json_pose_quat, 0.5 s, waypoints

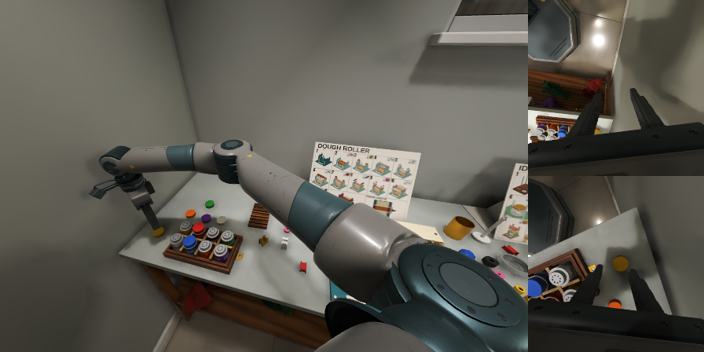R 719 32 85, -2 0 -100, 99 15 -2, 54. L 436 408 268, 23 -13 -97, 50 87 0, 58. Base. Head -36 36. Camera 126 -48 610, 65 -48 -59, -59 -81 0
{"right": {"position": [0.719, 0.032, 0.085], "rotation": [0.008, -0.653, -0.757, 0.007], "gripper": 0.054}, "left": {"position": [0.436, 0.408, 0.268], "rotation": [0.128, 0.257, 0.957, -0.032], "gripper": 0.058}, "base": [0.000, 0.000, 0.000], "head": [-0.627, 0.627]}

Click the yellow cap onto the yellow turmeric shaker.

{"right": {"position": [0.727, 0.035, 0.054], "rotation": [0.003, -0.645, -0.764, 0.002]}, "left": {"position": [0.436, 0.408, 0.269]}, "head": [-0.624, 0.627]}
